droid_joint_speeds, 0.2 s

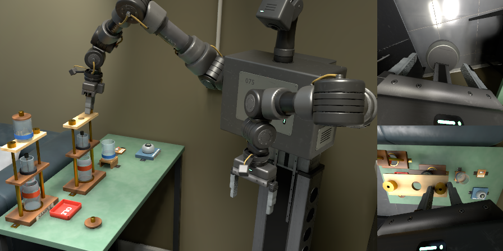R joints 136 19 113 109 37 19 7, 357 -646 298, 11 -12 -99, -77 -64 0, 35. L joints 109 18 -104 136 -71 7 -153, 365 130 234, 0 0 -100, 0 -100 0, 110. Torso joints 750. Base. Camera 1233 664 853, -69 -62 -37, -68 73 3

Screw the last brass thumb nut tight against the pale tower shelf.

[-0.04, 0.11, 0.06, -0.36, 0.08, 0.63, 0.19, 0.68, 0.00, 0.01, 0.00, 0.00, 0.00, 0.00, -0.01, 0.00, 0.000, 0.000, 0.000, 0.00]
